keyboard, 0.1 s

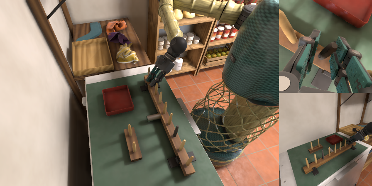R 66 632 627, -55 76 -34, -52 0 85, 28. Camera 731, -1 76 65, 100 1 0

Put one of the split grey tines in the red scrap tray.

> f2 s1
